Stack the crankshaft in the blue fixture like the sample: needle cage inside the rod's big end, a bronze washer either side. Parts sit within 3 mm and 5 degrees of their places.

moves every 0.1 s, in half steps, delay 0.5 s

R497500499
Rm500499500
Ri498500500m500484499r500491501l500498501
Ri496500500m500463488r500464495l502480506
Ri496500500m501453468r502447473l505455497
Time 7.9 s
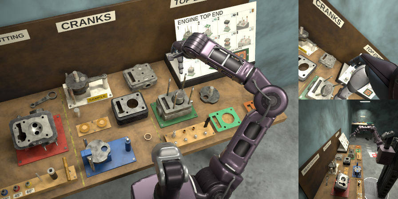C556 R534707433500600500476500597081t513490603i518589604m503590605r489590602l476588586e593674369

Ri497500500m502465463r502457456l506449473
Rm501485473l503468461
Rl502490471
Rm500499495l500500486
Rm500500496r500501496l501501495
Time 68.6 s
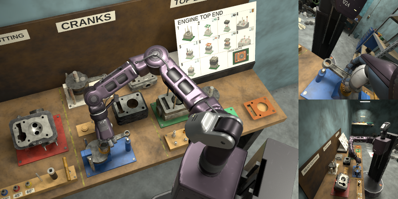C556 R475765381513599505531501405015t512526604i519552605m506555604r491536547l482535542e515702427

hold
R499500498504504499500
R497502497505508496500
R497510497
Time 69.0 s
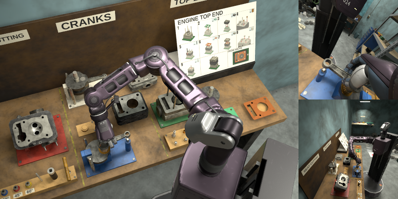C556 R475766381513599505531501405015t512526604i519552605m505555604r491536547l482535542e515702427

R499518496
R499522496
R499520496
R499514496
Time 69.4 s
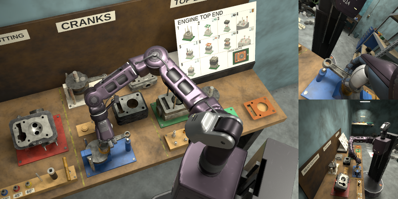C556 R475766381514599506529502404015t512526604i519552605m505555604r491536547l482535542e515702427

hold
hold
hold
hold
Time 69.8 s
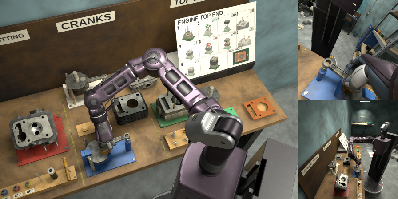C556 R474770381515599507527502404015t512526604i519552605m505555604r491536547l482535542e514704426

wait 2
R501500497
R501502497498498501500
R501504497
hold
R502502499t504519494i498488496
R504500499
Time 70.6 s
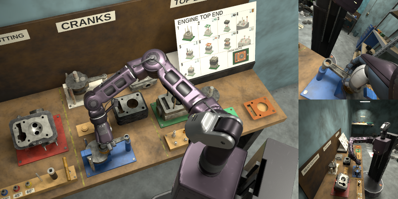C556 R474771381515599507528502404015t512526604i519552605m505555604r491536547l482535542e514705426

R506500500
R506498500
R506498500
hold
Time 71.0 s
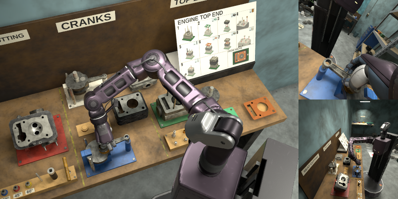C556 R474772381514599506528502404015t512526604i519553605m505555604r491536547l482535542e514705426

R503500497
R501502497501500502500
R499504498499500504500
R499504496498500507500t502519493i499487495
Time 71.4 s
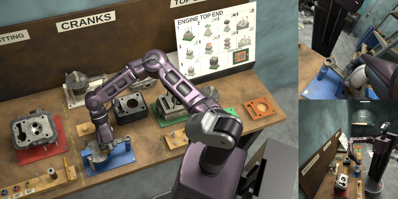C556 R475772381514599506528502404015t513526605i519553605m505554604r491536547l482535542e514706427

R499502496
hold
hold
hold
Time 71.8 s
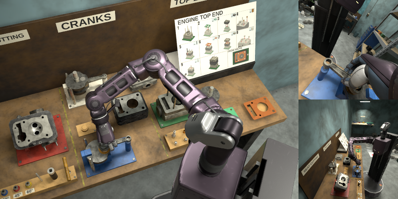C556 R475773381514599506528502404015t513526605i519553605m505554604r491536547l482535542e515706427

R501500497
hold
Rt501519493
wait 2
R499498496502496495500
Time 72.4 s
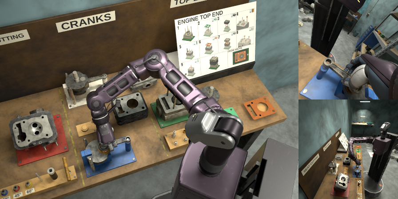C556 R475773381511599505528502404015t513526605i519553605m505554604r491536547l482535542e516706428

R497494497504494488500
R494490494506490485500
R494488496506490485500
hold
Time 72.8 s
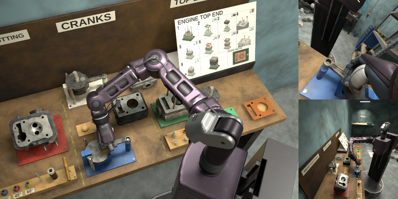C556 R475773381511599505528502404015t513526605i519553605m505554604r491536547l482535542e516706428

R499494496
R501496497
Re497490497
hold
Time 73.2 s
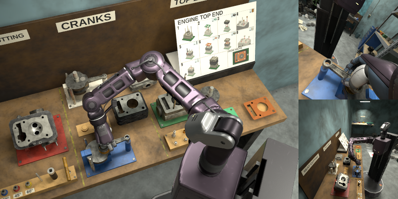C556 R474772381518598508534502406015t512526604i519552605m505555604r491536547l482535542e511706424

hold
hold
hold
R502498495499506504500
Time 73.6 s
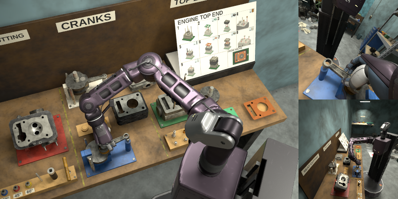C556 R474771381520598509535502406015t512526604i519552605m505555604r491536547l482535542e510705423

R502498495499510511500
R503500497
hold
hold
R503500497
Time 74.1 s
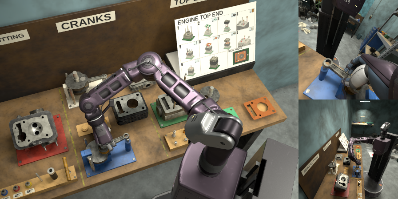C556 R474771381519598509534502406015t512526604i519552605m505555604r491536547l482535542e510705423

R506500498
R506500500
R506498500
hold
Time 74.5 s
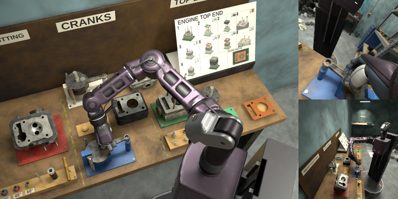C556 R474772381516598508530503405015t512526604i519552605m505555604r491536547l482535542e512704425

R504500499
R501502497501502502500
R501504497499502504500
R499504498498500507500
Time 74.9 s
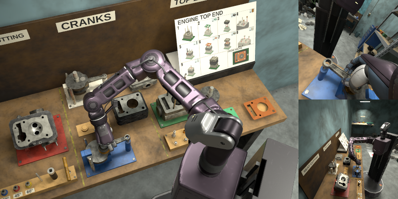C556 R475772381516598508530503405015t512526604i519552605m505555604r491536547l482535542e513704425

R499502498
hold
hold
hold
